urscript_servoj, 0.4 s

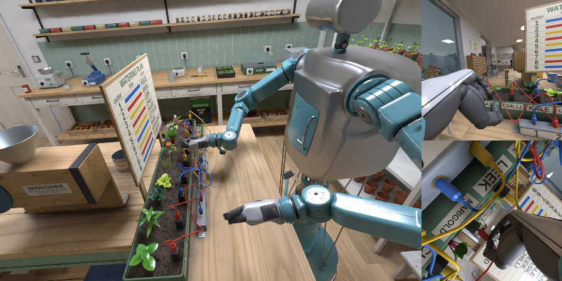R joints 59 13 -90 79 -33 -81 15, 613 -112 152, 66 -75 -5, 75 66 1, 0, tips 17 36 106, 19 52 108, 7 44 65. L joints -28 70 -1 130 -28 -35 133, 442 334 170, 63 -43 -65, -76 -50 -41, 12, tips 17 -28 106, 17 -66 108, 6 -44 74. Torso joints 380. Base. Camera 481 696 652, 1 -84 -54, -100 3 -7
servoj([1.0278, 0.2268, -1.5638, 1.3812, -0.5749, -1.4138, 0.2656]) # right
rq_move(255) # right
set_thumb([0.017, 0.036, 0.106]) # right
set_index([0.019, 0.052, 0.108]) # right
set_middle([0.007, 0.044, 0.065]) # right
servoj([-0.4917, 1.2172, -0.0152, 2.2637, -0.4941, -0.6079, 2.3284]) # left
rq_move(223) # left
set_thumb([0.017, -0.028, 0.106]) # left
set_index([0.017, -0.066, 0.108]) # left
set_middle([0.006, -0.044, 0.074]) # left
set_torso([0.380])
set_base([0.000, 0.000, 0.0000])

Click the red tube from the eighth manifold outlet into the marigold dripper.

servoj([1.0062, 0.2163, -1.5730, 1.3387, -0.5946, -1.3960, 0.2968]) # right
set_thumb([0.020, 0.057, 0.094]) # right
set_index([0.024, 0.033, 0.093]) # right
set_middle([0.007, 0.045, 0.063]) # right
servoj([-0.4812, 1.2194, -0.0239, 2.2619, -0.4893, -0.6097, 2.3258]) # left
rq_move(222) # left
set_thumb([0.017, -0.027, 0.106]) # left
set_middle([0.006, -0.044, 0.073]) # left
set_base([0.000, 0.000, -0.0001])
